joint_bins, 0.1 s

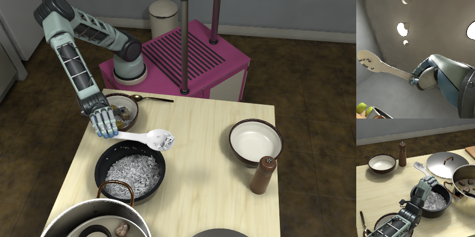R joints -10 39 65 98 -33 -53 -10, 642 609 233, 22 97 -10, -5 12 99, 0, tips 13 32 104, 16 45 105, 3 44 105, -11 42 102, -23 42 92. Camera 777 1105 913, -36 -50 -79, -80 60 -2

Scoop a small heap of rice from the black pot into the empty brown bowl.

123 126 128 131 135 125 122 0 128 128 128 128 128 128 128 128 128 128 128 128 128 128 128
